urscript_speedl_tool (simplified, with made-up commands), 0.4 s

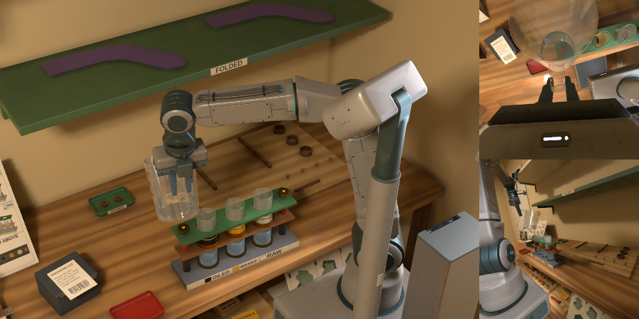R -143 973 1193, -5 99 13, 94 0 34, 22. Base. Camera 1328, -1 60 80, 100 1 0

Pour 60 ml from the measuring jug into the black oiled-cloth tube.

speedl(in_tool([-0.161, 0.101, -0.004, -0.01, -0.59, 0.12]), a=5)
rq_move(254)
set_base([0.000, 0.000, 0.000])
